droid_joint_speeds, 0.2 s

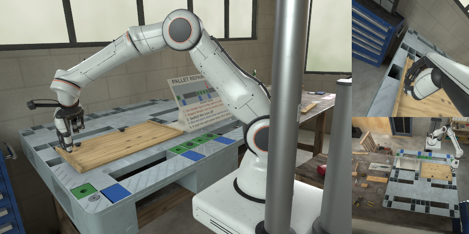R joints -36 31 83 -52 51 55, 694 359 1052, 1 1 -100, 99 -16 1, 21, tips 21 44 176, 34 87 178, 9 85 177, -14 58 81, -31 59 74. Torso joints 573. Base. Camera -249 589 1396, 73 -62 -28, -66 -75 -6

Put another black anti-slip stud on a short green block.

[-0.26, -0.49, 0.74, -0.12, -0.19, 0.35, 0.95, 0.002, 0.010, -0.005, 0.000, 0.000, 0.000, 0.001, -0.009, -0.001, -0.001, 0.007, -0.008, 0.000, 0.000, 0.000, 0.000, 0.000, 0.000, 0.00]
